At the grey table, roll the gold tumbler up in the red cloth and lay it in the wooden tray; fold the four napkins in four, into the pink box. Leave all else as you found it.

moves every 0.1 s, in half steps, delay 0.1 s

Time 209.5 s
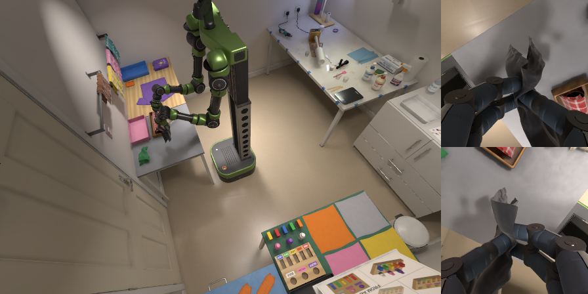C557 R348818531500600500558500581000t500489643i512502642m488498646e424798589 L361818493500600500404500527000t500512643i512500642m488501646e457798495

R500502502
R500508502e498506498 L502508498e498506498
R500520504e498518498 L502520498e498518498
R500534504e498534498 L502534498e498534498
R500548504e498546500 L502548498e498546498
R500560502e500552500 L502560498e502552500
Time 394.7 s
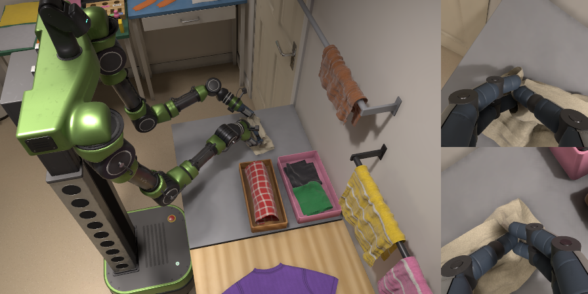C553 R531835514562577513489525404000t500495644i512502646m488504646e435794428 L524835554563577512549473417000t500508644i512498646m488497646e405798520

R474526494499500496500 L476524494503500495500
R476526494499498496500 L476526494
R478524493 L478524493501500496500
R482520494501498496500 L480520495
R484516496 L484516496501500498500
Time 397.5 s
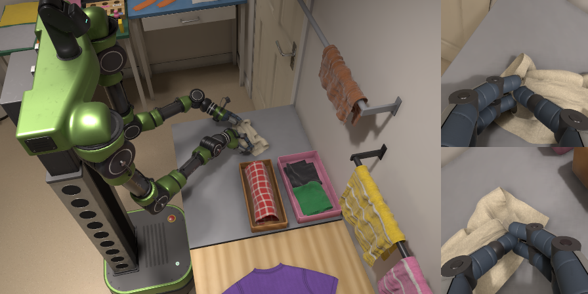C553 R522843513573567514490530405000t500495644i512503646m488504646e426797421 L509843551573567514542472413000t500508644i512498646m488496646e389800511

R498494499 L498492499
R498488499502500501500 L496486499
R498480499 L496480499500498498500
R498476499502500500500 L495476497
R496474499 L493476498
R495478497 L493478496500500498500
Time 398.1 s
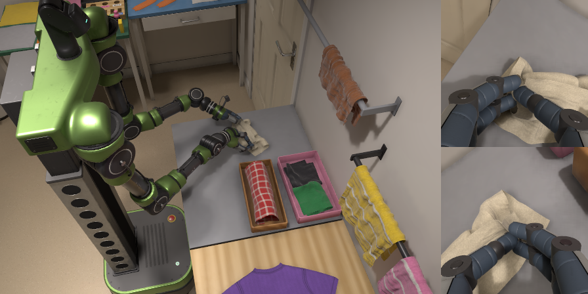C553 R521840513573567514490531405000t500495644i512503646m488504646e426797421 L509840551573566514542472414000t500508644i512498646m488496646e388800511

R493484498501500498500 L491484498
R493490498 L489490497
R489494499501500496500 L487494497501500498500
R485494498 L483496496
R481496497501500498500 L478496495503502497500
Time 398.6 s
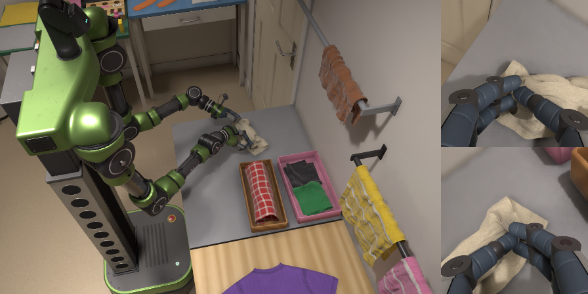C553 R520837512574566515491531406000t500495644i512503646m488504646e425798420 L507837550574566514542471414000t500508644i512498646m488496646e387800509

R478498495 L476496496
R480500495501502498500 L478498495
R483498496 L480498495
hold
hold
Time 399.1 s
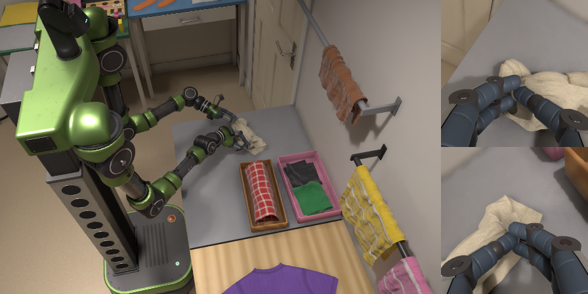C553 R516837512575564515491532406000t500495644i512503646m488504646e422798417 L503837550575565514541472413000t500508644i512498646m488496646e383799507

hold
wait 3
L498498500
hold
L500498500
hold
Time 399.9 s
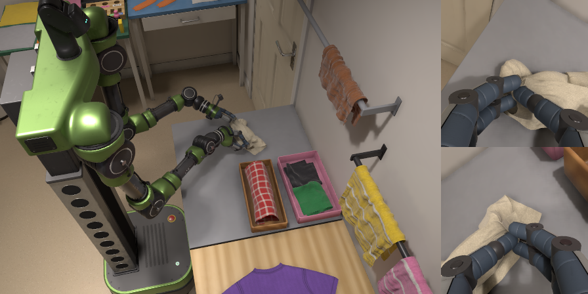C553 R516836512575564515491532406000t500495644i512503646m488504646e422798417 L502836550575565514541472413000t500508644i512498646m488496646e383799507

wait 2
R500492500500500502500 L501492498502502500500
R502484500 L506484499
R506472500499500504500 L510472499500500502500
R512462499499498504500 L515462502499498504500
R517450502498498507500 L521450503498498507500
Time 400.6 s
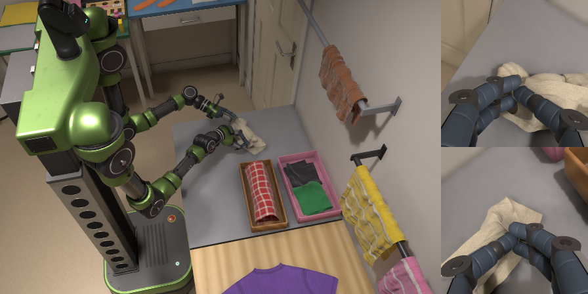C553 R516835512574565514490532406000t500495644i512503646m488504646e422798418 L503834550575565514540473413000t500508644i512498646m488496646e384799507

R521442501498498509500 L528442503496498509500
R523436502498500509500 L532438502496498509500
R525438502498500509500 L534436504496498509500
R528438503498500509500 L534438504498500509500
R529440501496500509500 L534438506498500507500
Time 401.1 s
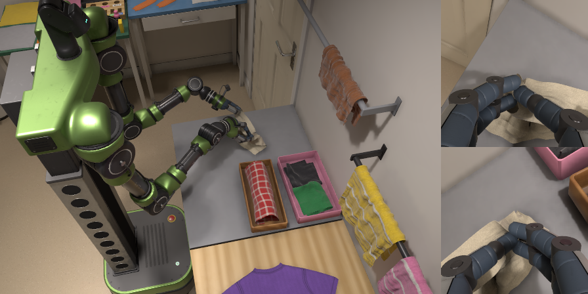C553 R521823513570570514489530405000t500495644i512503646m488504646e426797421 L509823551570570514544473414000t500508644i512498646m488496646e390800512

R530438503498500507500 L536440505498500507500
R530440503498500507500 L536440505498498507500
R532440502500500506500 L538440503498498507500
R534440504500500506500 L538438505498498507500
R534440504498500507500 L540438504498500507500
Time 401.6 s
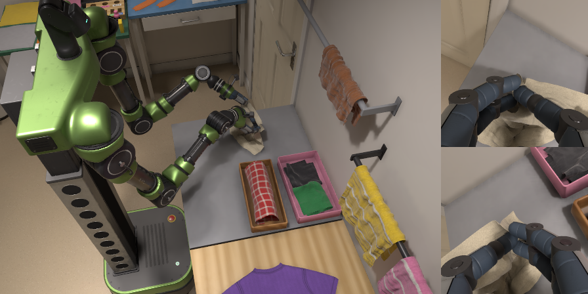C553 R528810514566574513487528405000t500495644i512503646m488504646e433795427 L518810553566574513546474415000t500508644i512498646m488496646e402799519

R536438503498500507500 L543436506498500507500
R536436503498500507500 L543438506498500507500
R538436503500500506500 L545436505500498506500
R540438502500500506500 L545438505500498506500
R540442504500500506500 L547440505500498506500
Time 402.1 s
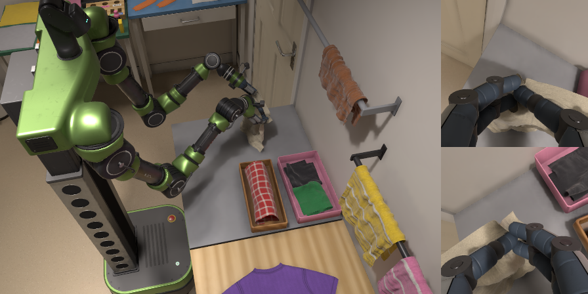C553 R536797515562578512486525404000t500495644i512503646m488504646e443790435 L527796554562578512547475416000t500508644i512498646m488496646e416796526

R543446506500500506500 L547446505497500505500
R545452505 L549450504499500504500
R547456507499500504500 L549456506499500502500
R549464506 L551462506
R553470505 L555470507
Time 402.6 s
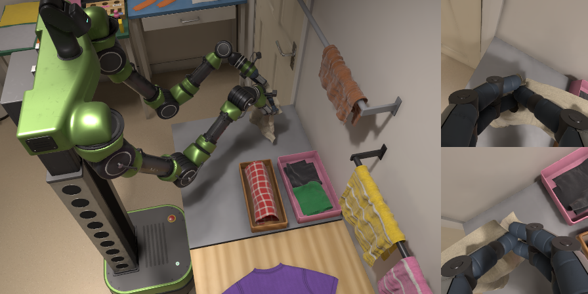C553 R546785517558581511485524404000t500495644i512503646m488504646e453782441 L538785556558580511549476416000t500508644i512498646m488497646e430789532

R555478507 L558476508
R553484507 L553482507
R549488506 L547486507
R538492505 L538492505
R528492503 L528494503
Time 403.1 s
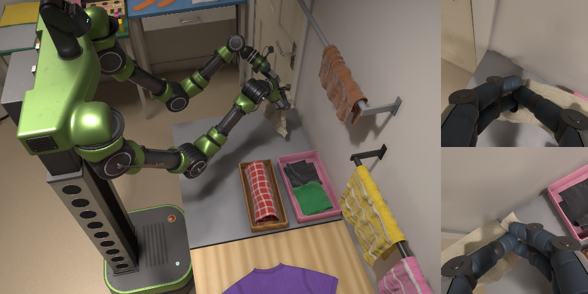C553 R558781519557581511485524404000t500495644i512503646m488504646e462775445 L550781558558581511549476416000t500508644i512498646m488497646e441783535

R515496500 L515496500
hold
hold
hold
hold
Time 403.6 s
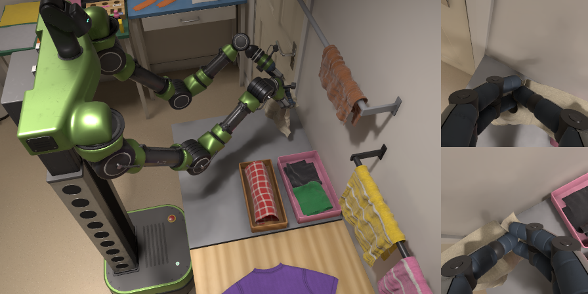C553 R562780520557581511485524404000t500495644i512503646m488504646e465772446 L554780559558580511549476416000t500508644i512498646m488497646e443780536

hold
hold
hold
hold
hold
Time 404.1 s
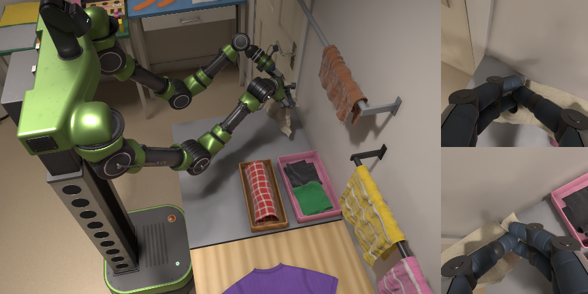C553 R562780520558581511485524404000t500495644i512503646m488504646e465772446 L554780559559580511549476416000t500508644i512498646m488497646e443780536

hold
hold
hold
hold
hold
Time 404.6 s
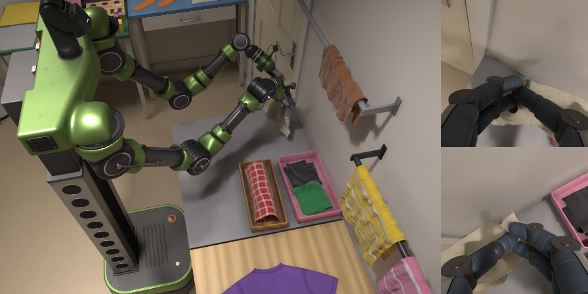C553 R562780520558581511485524404000t500495644i512503646m488504646e465772446 L554780559559580511549476416000t500508644i512498646m488497646e443781536

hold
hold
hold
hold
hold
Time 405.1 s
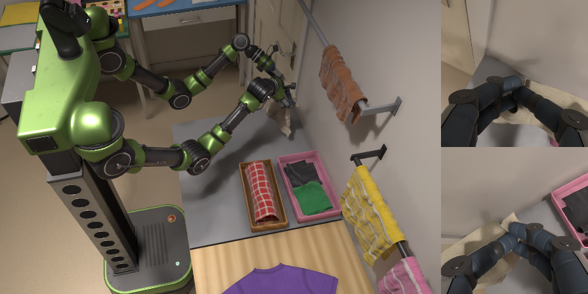C553 R562780520558581511485524404000t500495644i512503646m488504646e465772446 L554780559559580511549476416000t500508644i512498646m488497646e443781536

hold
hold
R495502497 L498502499500500502500
R493508498501498498500 L496508499
R489518497 L491516498
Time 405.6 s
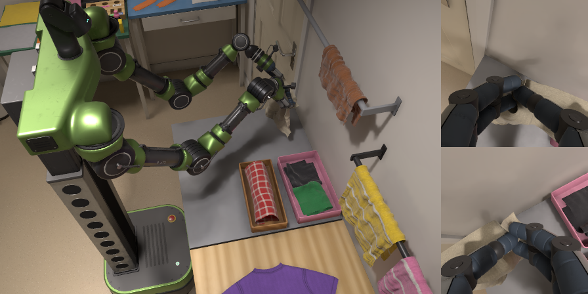C553 R562780520558581511485524404000t500495644i512503646m488504646e465772446 L554780559558580511549476416000t500508644i512498646m488497646e443780536

R484524496 L486524495500498498500
R480530493500500498500 L480532495
R475536492501500496500 L476536494501500496500
R473538492 L471538493
R469538493501500496500 L469538493501500498500
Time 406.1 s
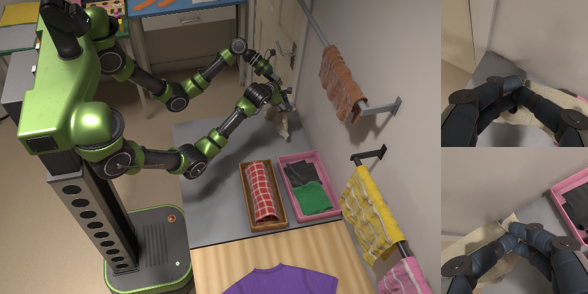C553 R559786519559580512486525404000t500495644i512503646m488504646e461776444 L552786559559580511549476417000t500508644i512498646m488497646e439784535

R469536493 L469536493501500498500
R467536492 L469534491
R467534492500500498500 L467534492501500498500
R467532492501500498500 L465532490
R465532490501500496500 L463530491500500498500
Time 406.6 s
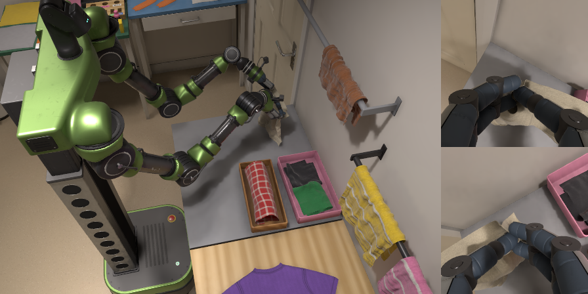C553 R553795518561579512486525404000t500495644i512503646m488504646e454782440 L545795558560579512549476416000t500508644i512498646m488497646e431789531

R461532491 L463530491500500498500
R461530491 L461530491
R460530489 L459530492501500498500
R460530489501500498500 L458528490
R458528490 L458528490
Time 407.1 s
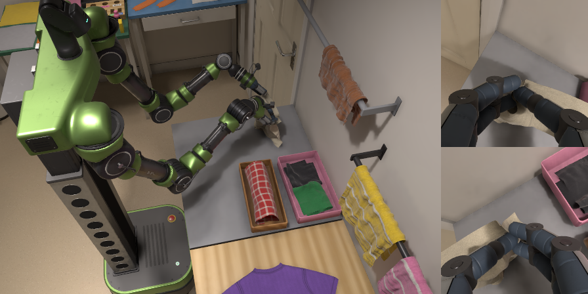C553 R545802516562577512487526404000t500495644i512503646m488504646e447788436 L537802556561578512548475416000t500508644i512498646m488497646e422793528

R456528490 L458526490500500498500
R456526490 L458528490
R458526490 L458526490
R458526490 L456526490
R458526490 L456524490
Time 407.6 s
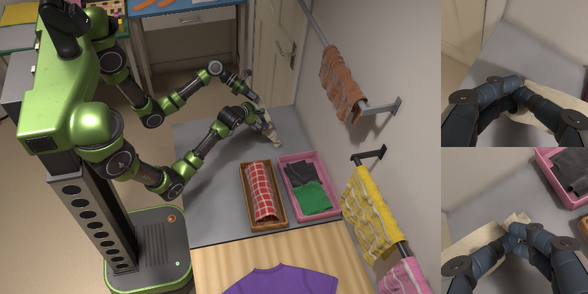C553 R536808515563577513487527405000t500495644i512503646m488504646e439792431 L528808554562577512548474416000t500508644i512498646m488497646e412797524

R458524490 L456524490
R456524490 L458522490
R456522490 L456522490
R456522490 L456522490
R456522490 L456522490
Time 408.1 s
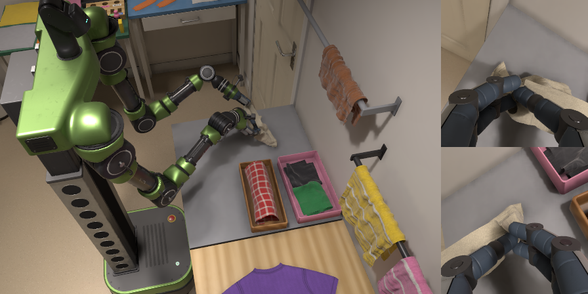C553 R526814513563577513487527404000t500495644i512503646m488504646e432795426 L519814552562577512548474416000t500508644i512498646m488497646e403799519

R456522490 L456522490
R454522491 L456522490
R456520488 L454520491
R454520491 L454520489502500500500
R454520489 L454520489
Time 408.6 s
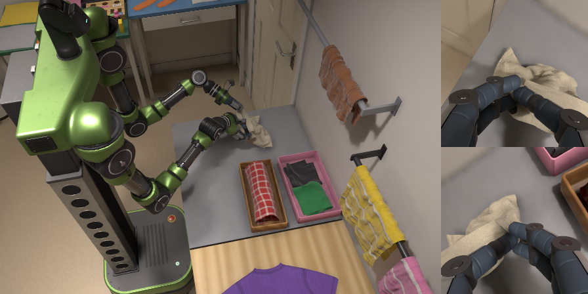C553 R517819511563577513487527404000t500495644i512503646m488504646e426797421 L509819551563577512548474416000t500508644i512498646m488497646e394800514

R452520489 L454518489
R452518489 L454518491
R454518491 L454516489
R459516492 L456514490
R465512492 L463512493
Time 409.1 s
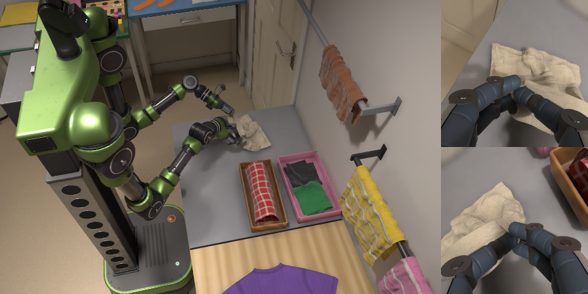C553 R507824509563577513487527404000t500495644i512503646m488504646e420799415 L499823549563577512548475416000t500508644i512498646m488497646e385799509

R471510493 L472510495
R478506495 L480506495
L487502497
R493500498 L493500498
hold
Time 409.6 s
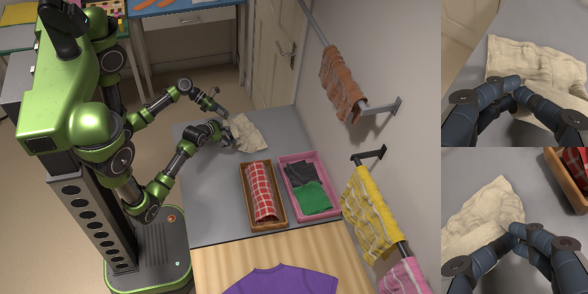C553 R501826508563577513487527404000t500495644i512503646m488504646e418799412 L493825547563577513548475416000t500508644i512498646m488497646e381799505

hold
hold
R504498501498500500500 L502500500498498500500
R509496502497500503500 L504500501497498503500
R516496506494498508500 L509498504496498507500
R522496507494496510500 L512496505494496510500
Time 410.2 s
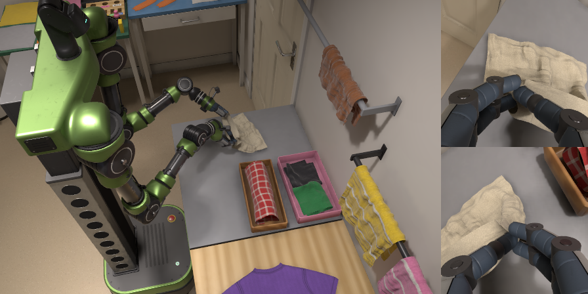C553 R502826508562578512487525404000t500495644i512503646m488504646e418799413 L494826548562578512549474417000t500508644i512498646m488497646e381799505

R529494509493494514500 L516496506495496514500
R534494510491492515500 L516496506494494516500
R536492513492492517500 L520494507494496516500
R536496513492492517500 L520496507494496516500
R536496513494492516500 L521496509494496516500
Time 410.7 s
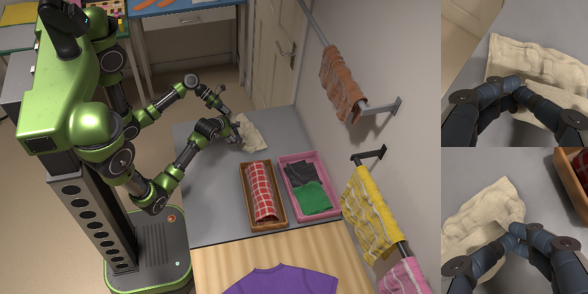C553 R509825511553584510489518402000t500495644i512502646m488504646e425798420 L498825549552585510554476420000t500508644i512498646m488497646e388800510

R536498512494492516500 L521498509494496518500
R534500512494494516500 L523500509496496516500
R534502512494494516500 L523502509496496516500
R532506513496496516500 L523506511496496516500
R533508514496496516500 L523508511496496516500
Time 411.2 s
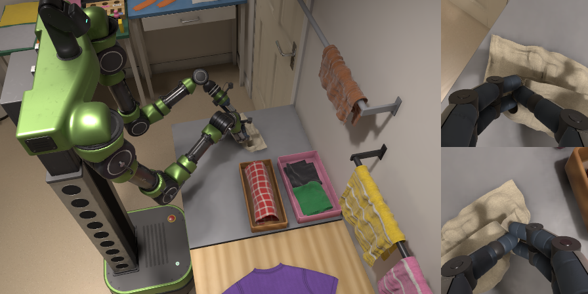C553 R517826514541591508493512401000t500495644i512502646m488504646e434794429 L503826552541591508560480422000t500508644i512498646m488497646e397800516

R532512513496496516500 L523512511498498515500
R532512513495494514500 L523512509497498513500
R530514511497496513500 L523514509497498513500
R528516512497496513500 L523514509497498513500
R525516510497496511500 L520516507497500513500
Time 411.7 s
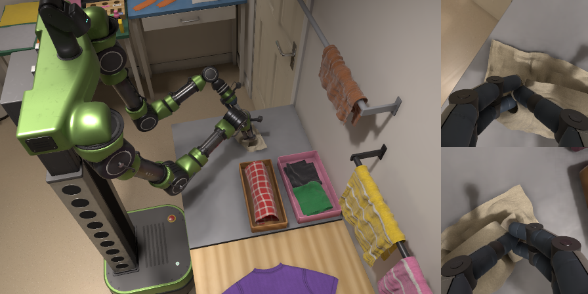C553 R524829517531595506495508400000t500495644i512503646m488504646e444789436 L508829554530595506563484424000t500508644i512498646m488497646e406798521

R523518509497496511500 L520516507499500511500
R522518507499496511500 L518518508499500511500
R522520507499498511500 L518520506499500511500
R520522507499498511500 L517522504498500509500
R518524508498498509500 L516524504498500509500
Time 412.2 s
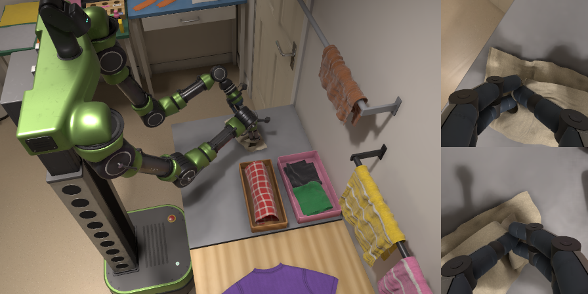C553 R529834520522597504497505400000t500495644i512503646m488504646e452783441 L512834557522598504564489424000t500508644i512498646m488497646e414796525

R518526506498498509500 L516526506498500509500
R517528504498498509500 L516528506498500509500
R516524504 L514526505500500506500
R511522503499498504500 L509524502500500506500
R506518500499498504500 L506516500
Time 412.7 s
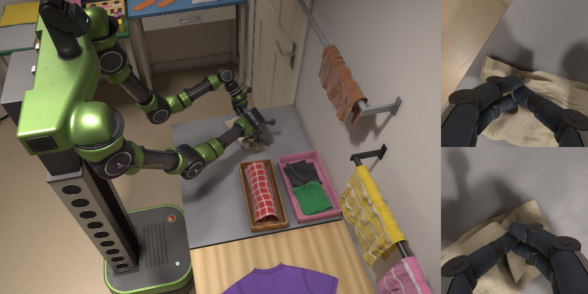C553 R533840522516599503498503400000t500495644i512503646m488504646e459777445 L516840558516599503565492425000t500508644i512498646m488497646e419794528

R504512499 L504512499
hold
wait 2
R498498499
L500498498500500502500
R498502499499492504500 L500502498500504506500
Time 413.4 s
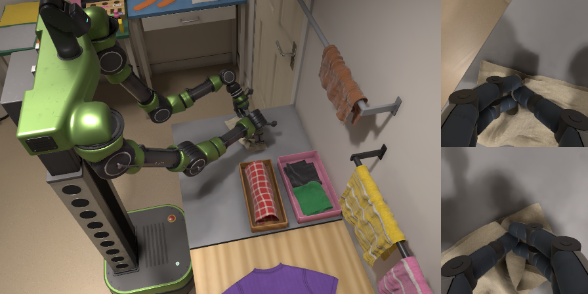C553 R534843522514599502498503400000t500495644i512503646m488504646e461774447 L517843558514599502565492424000t500508644i512498646m488497646e421793529

R498504499498484509500 L500504498500506508500
R498508499497480511500 L498506499499508511500
R497508497497478511500 L497508497499508511500
R497508495498482509500 L497506497501508510500
R497506495498486507500 L497504497500506508500
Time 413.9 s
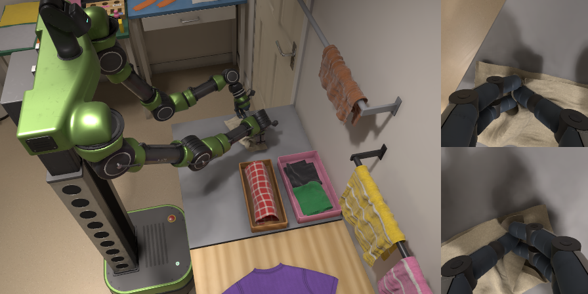C553 R534844522508600502510501401000t500495644i512503646m488504646e466769449 L516844558508600501562496421000t500508644i512498646m488497646e424792530

R495502497499492504500
R498498499
hold
L500500498
R497498497
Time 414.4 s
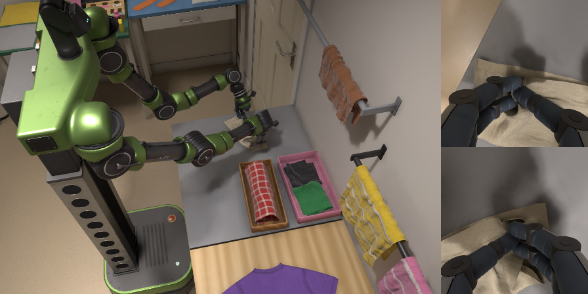C553 R534845522505600501515500401000t500495644i512503646m488504646e469765451 L516845558505600501560498420000t500508644i512498646m488497646e426791531

Rt500523486 Li500518490
R499498494t500514492i500491494m500490494 L498500500t500485492i500509494m500509495
R500498492t500495499i500508499m500507499 L495500505t500503499i500492499m500492500
R501498489t500482501i500515500m500515500 L496500507t500516501i500486500m500484501
R501498489t500478502i500518501m500518501 L496500507t500519502i500479501m500479502
R501498489t500482502i500518501m500517501 L495498505t500517502i500481501m500483501
R501498489t500492501i500510501m500510501 L495498505t500507501i500489501m500491501
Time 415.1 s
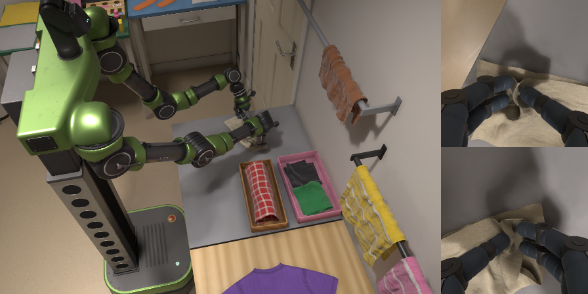C553 R534845521505600501515500401015t500482645i512514646m488515646e469766450 L516845559505600501560498420016t500519645i512487646m488484646e426791532

R501498487t500499500m500504500 L493498506m500497500
R501498487500498500500 L495498505501502498500
R501498489 L495498505t500499500
R501496489 L495498505
R500496492 L495498505500500500500
